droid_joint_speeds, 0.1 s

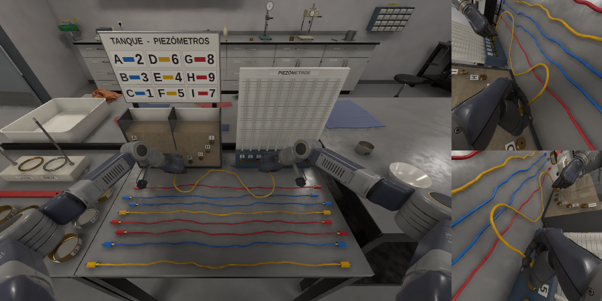R joints 41 74 -92 66 96 -47 -80, 634 -188 47, 45 -16 -88, 7 99 -14, 0, tips 18 37 107, 20 49 107, 6 45 62, -10 43 56, -22 42 51. L joints 44 66 -81 64 87 -55 -86, 633 220 37, 45 16 -88, -7 99 14, 0, tips 17 -40 106, 19 -53 108, 6 -46 62, -10 -44 55, -22 -42 50. Torso joints 553. Base. Head 0 41. Camera 118 0 622, 75 0 -66, 0 -100 0

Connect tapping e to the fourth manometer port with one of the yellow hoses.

[0.04, 0.02, -0.11, 0.15, -0.27, 0.25, 0.46, 1.00, 0.000, 0.000, 0.000, 0.000, 0.000, 0.000, 0.000, 0.000, 0.000, 0.000, 0.000, 0.000, 0.000, 0.000, 0.000, -0.08, 0.03, 0.00, -0.08, 0.00, -0.03, 0.13, 1.00, 0.000, 0.000, 0.000, 0.000, 0.000, 0.000, 0.000, 0.002, 0.024, 0.000, 0.010, 0.012, 0.000, 0.011, 0.030, 0.000, 0.000, 0.000, 0.00, 0.00, 0.00]
